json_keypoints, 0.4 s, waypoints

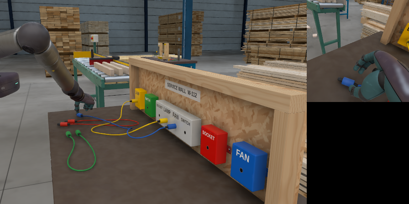R 392 271 45, -30 44 -85, 67 73 14, 35, tips 15 22 124, 24 72 125, 6 72 126, -10 40 66, -22 39 59. Base. Camera 701 -1123 412, 4 97 -23, 100 -5 0
{"arm": {"points": [428.2, 217.9, 146.9, 373.9, 250.7, 41.4, 411.0, 290.8, 49.2], "thumb": [14.6, 21.9, 124.2], "index": [23.9, 72.1, 125.4], "middle": [6.1, 72.1, 125.5], "ring": [-9.9, 40.1, 65.8], "little": [-21.6, 38.9, 59.1]}, "base": [0.0, 0.0, 0.000]}

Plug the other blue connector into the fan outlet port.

{"arm": {"points": [417.1, 227.5, 119.3, 366.6, 264.6, 14.5, 397.2, 297.0, 20.8], "thumb": [14.7, 25.9, 124.2], "index": [23.9, 66.0, 125.4], "middle": [6.1, 66.0, 125.5], "ring": [-10.0, 40.2, 65.7], "little": [-21.4, 38.9, 59.1]}, "base": [0.2, 0.1, 0.000]}
